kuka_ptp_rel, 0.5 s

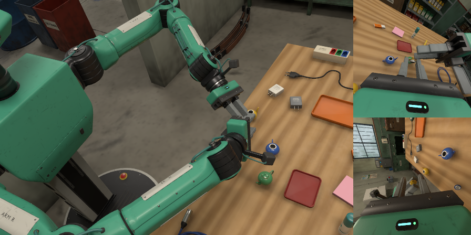R joints 86 0 -89 63 -47 34 27, 662 283 187, 1 92 -39, 17 -39 -90, 34. L joints 88 75 -93 120 51 -30 64, 635 304 173, 80 -39 -47, -24 -91 34, 21. Torso joints 544. Camera 840 -212 829, -46 50 -73, 85 48 -20

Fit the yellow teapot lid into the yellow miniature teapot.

R: PTP_REL {A1 -0.10, A2 -0.97, A3 -0.35, A4 -0.55, A5 -0.12, A6 -0.16, A7 0.15}
L: GRIP(15.2)
